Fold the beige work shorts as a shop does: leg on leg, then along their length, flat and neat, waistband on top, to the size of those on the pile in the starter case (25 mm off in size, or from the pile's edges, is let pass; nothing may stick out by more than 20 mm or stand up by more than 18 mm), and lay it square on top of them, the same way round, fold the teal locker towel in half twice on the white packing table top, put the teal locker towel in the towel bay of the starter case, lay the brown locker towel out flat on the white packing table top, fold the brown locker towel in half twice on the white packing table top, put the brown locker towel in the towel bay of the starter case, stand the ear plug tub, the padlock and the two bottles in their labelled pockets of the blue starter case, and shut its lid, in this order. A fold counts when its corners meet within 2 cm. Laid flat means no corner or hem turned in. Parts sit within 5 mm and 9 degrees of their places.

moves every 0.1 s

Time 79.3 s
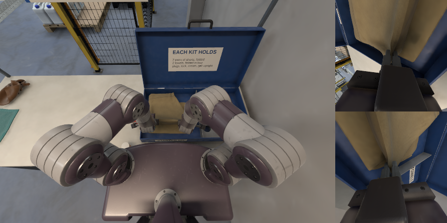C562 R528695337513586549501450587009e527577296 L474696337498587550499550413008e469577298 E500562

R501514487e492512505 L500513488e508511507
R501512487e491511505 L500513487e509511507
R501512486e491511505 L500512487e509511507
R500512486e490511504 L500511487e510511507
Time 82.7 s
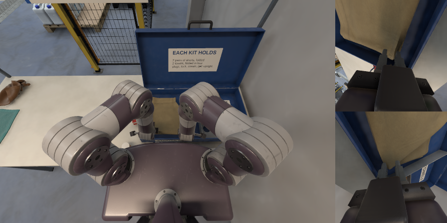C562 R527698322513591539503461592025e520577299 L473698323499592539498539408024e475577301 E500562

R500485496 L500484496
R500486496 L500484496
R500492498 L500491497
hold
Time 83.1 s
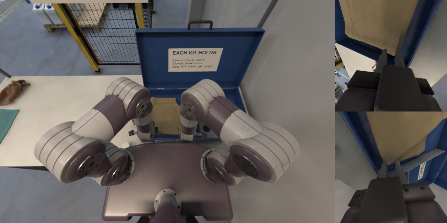C562 R527693321513591539503460592025e521571297 L473694323499592539498539408024e474571299 E500562

R501500500
L500499500
hold
hold
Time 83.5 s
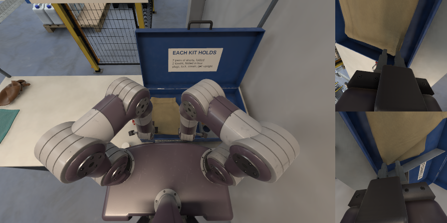C562 R528693321513591539503461592025e521571297 L473693322499592539498539408024e474571298 E500562

hold
L500500500
R500500500 L500500501
hold
hold
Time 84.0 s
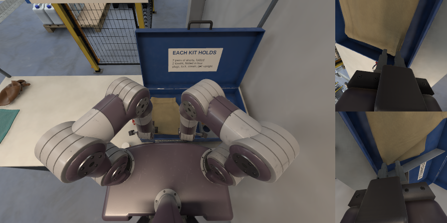C562 R528693321513591539503461592025e521571297 L473694323499592539498539408024e474571299 E500562

hold
R500500501496499501496 L500501501497500500497
R500501503493499502492 L500502503493500500500
R500502505491499503500 L500502504490500500495
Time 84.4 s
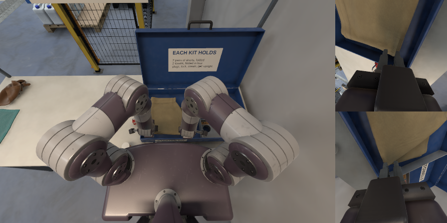C562 R528694322511594532503467594017e523571299 L473694324499594533498533406016e473571300 E500562

R500503505489499503494 L500502505489500500490
R500503505488499504500 L500503505488500500500
R500503505487499504500 L500503506487500499497
R501503505487499504500 L500503505487500499500
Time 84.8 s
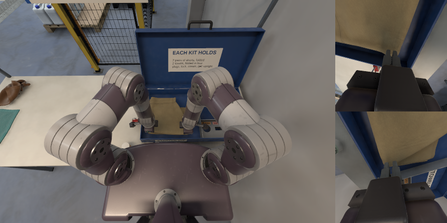C562 R528695325505599514502486599011e528570306 L474696326500599515498515401006e470570307 E500562

R500503504488499504496 L500503505488500500500
R500502503490499503500 L500502504490500500500
R500501503492500502500 L500502503492500500500
hold
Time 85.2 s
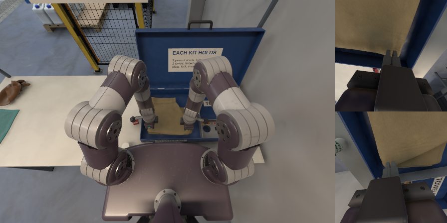C562 R528696326501600500502500600003e530570317 L474697327500600500498500400006e471570318 E500562

R500500499499500501500 L500500499499500500503
L500499498500500500503
L500499498
hold
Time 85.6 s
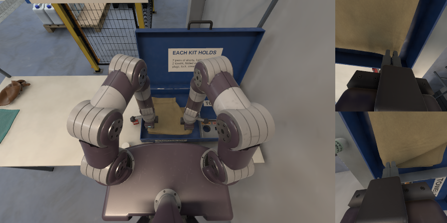C562 R528696326500600500502500600003e530570318 L474697328500600500498500400009e471570319 E500562

hold
hold
L500499499500500500503
L500499499500500500503
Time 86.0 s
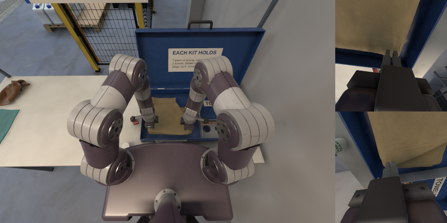C562 R528697326500600500502500600003e530570317 L474697328500600500498500400012e471570319 E500562

L500499499500500500503
L500499499500500500495
hold
hold
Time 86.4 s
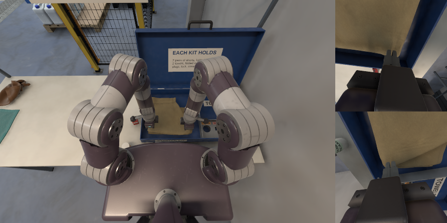C562 R528697326500600500502500600003e530570317 L474697328500600500498500400003e471570319 E500562

R502504499500500500505 L498505501501500500509
R504509498500500500508 L496510503501500500518
R504511499 L496511503
R504511499501500500503 L497510502500500500509
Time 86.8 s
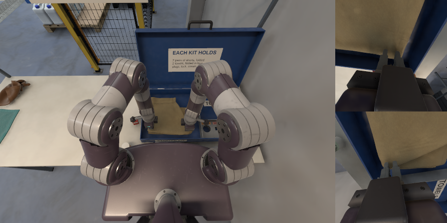C562 R529701326500600500502500600014e531574317 L472701329500600500498500400030e470573320 E500562

R503511499 L498510501
R501510499 L499511500
R500510499 L499511501
R500511499 L500511500
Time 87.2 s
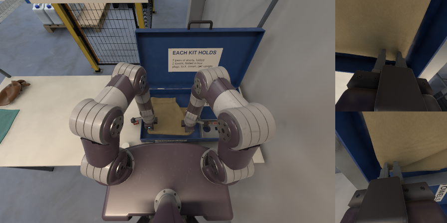C562 R530706326500600500502500600014e532579317 L472706330500600500498500400030e469579321 E500562

R500512499 L500512499
R500511499 L500511500
R500507499 L500508500500500500497
L500508501500500500496
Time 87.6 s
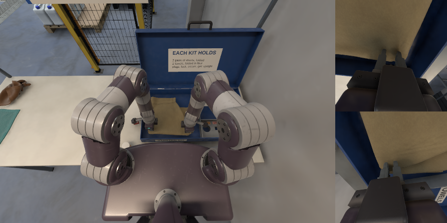C561 R530708327499600501502499600014e532582318 L472708330500600499498499400027e470582323 E500562

hold
hold
hold
hold
L500508502501500500503
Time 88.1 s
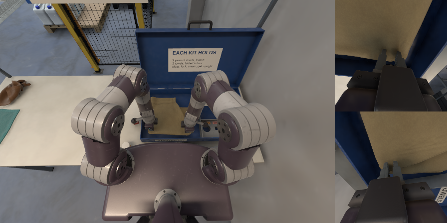C561 R530708327499600501502499600014e533582317 L472708330500600499498499400027e469581323 E500562

hold
hold
hold
hold
hold
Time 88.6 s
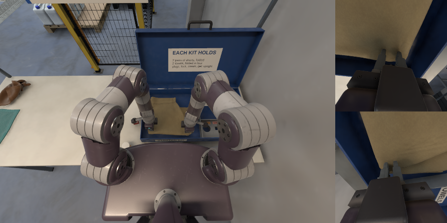C561 R530708327499600501502499600014e533582317 L472708330500600499498499400030e469581323 E500562

hold
hold
hold
hold
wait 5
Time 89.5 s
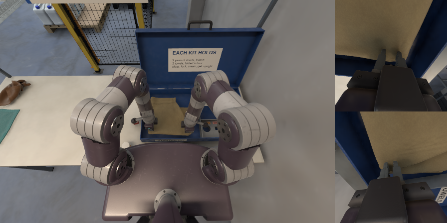C561 R530708327499600501502499600014e533582317 L472708330500600499498499400030e469581323 E500562

hold
R500507500499500499500
hold
hold
hold
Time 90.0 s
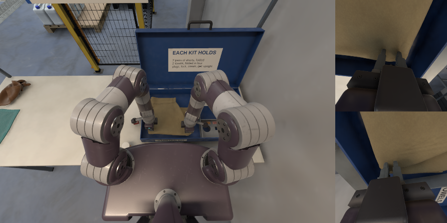C561 R530708327500600501502499600014e532582317 L472708330501600499498499400030e469581323 E500562

hold
hold
hold
hold
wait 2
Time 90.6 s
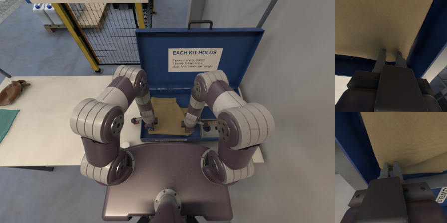C561 R530708327500600501502499600014e532582318 L472708330500600499498499400030e469581323 E500562

hold
hold
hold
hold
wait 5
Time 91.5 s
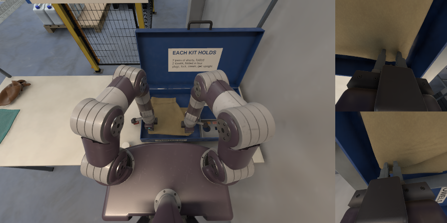C561 R530708327500600501502499600014e532582318 L472708330500600499498499400030e469581323 E500562

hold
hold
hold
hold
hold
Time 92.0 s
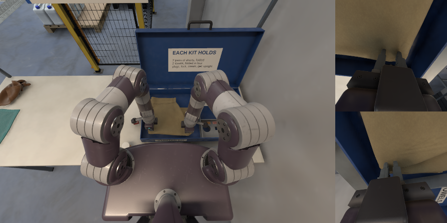C561 R530708326500600501502499600014e532582318 L472708330500600499498499400030e469581323 E500562

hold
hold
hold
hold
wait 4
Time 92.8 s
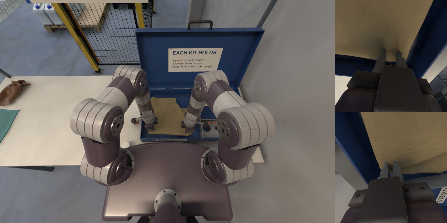C561 R530708326500600501502499600014e532582318 L472708330500600499498499400030e469581323 E500562

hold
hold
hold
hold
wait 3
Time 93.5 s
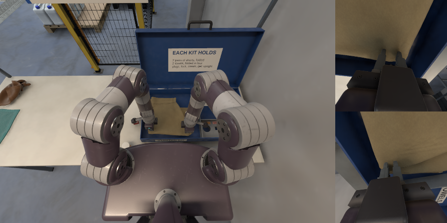C561 R530708326500600501502499600014e532582318 L472708330500600499498499400030e469581323 E500562

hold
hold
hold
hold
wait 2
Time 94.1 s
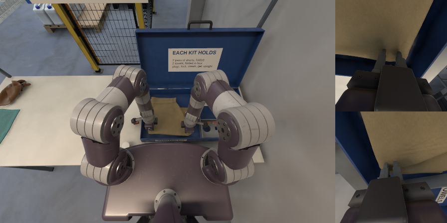C561 R530708326500600501502499600014e532582318 L472708330500600499498499400030e469581323 E500562

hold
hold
R499500502499500497500 L500500502501500503503
R499493502499500495500 L500492504501500506504
